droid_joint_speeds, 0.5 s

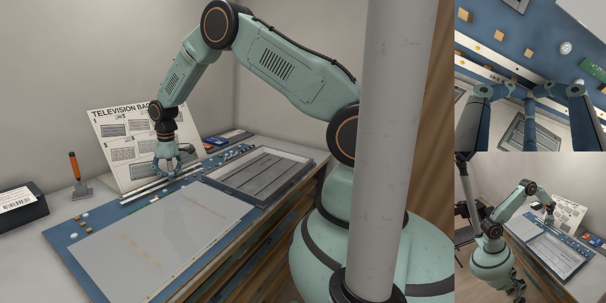R joints -2 47 84 -1 42 -87, 563 21 21, 0 0 -100, 0 100 0, 11, tips 0 -14 130, 12 6 132, -12 6 132. Torso joints 287. Base. Camera -83 498 440, 58 -73 -37, -78 -62 1

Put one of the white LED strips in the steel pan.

[0.04, -0.22, 0.15, 0.01, 0.06, 0.20, 1.00, 0.000, 0.000, 0.000, 0.000, 0.000, 0.000, 0.000, 0.000, 0.000, 0.000, 0.000, 0.000, 0.000]
